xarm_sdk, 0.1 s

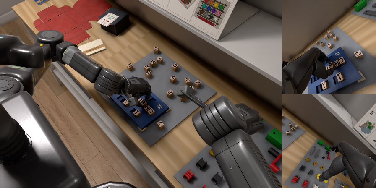R 434 -211 1032, 0 0 -100, 100 0 0, 96, tips 15 -12 123, 21 106 124, 4 106 125, -13 107 122, -28 104 102. L 406 140 837, 0 -1 -100, -100 -1 0, 8, tips 15 -31 124, 15 -63 125, 7 -45 63, -10 -43 56, -22 -41 51. Base. Camera 115 -338 1612, 32 52 -79, 77 -63 -11
right.set_servo_cartesian([433.9, -210.6, 1031.8, -179.8, 0.0, 90.0])
right.set_gripper_position(850)
right.move_thumb(15.0, -12.0, 123.1)
right.move_index(21.1, 105.6, 124.2)
right.move_middle(4.0, 106.3, 125.3)
right.move_ring(-12.5, 106.7, 121.6)
right.move_little(-28.1, 104.4, 102.2)
left.set_servo_cartesian([406.0, 140.1, 837.4, 180.0, -0.4, -89.6])
left.set_gripper_position(74)
left.move_thumb(15.1, -30.7, 124.1)
left.move_index(15.2, -63.3, 125.0)
left.move_middle(6.6, -44.9, 62.6)
left.move_ring(-10.4, -42.9, 55.9)
left.move_little(-21.9, -41.1, 51.4)
base.move(0.0, 0.0, 0.0)

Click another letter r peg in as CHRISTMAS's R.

right.set_servo_cartesian([433.9, -210.7, 1031.7, -179.9, 0.1, 90.0])
left.set_servo_cartesian([405.7, 140.0, 831.5, 180.0, -0.4, -89.6])
left.set_gripper_position(0)
left.move_thumb(15.2, -39.2, 122.1)
left.move_index(16.4, -56.1, 122.8)
left.move_middle(6.6, -45.0, 62.6)
left.move_ring(-10.6, -43.2, 55.6)
left.move_little(-21.1, -40.4, 51.2)
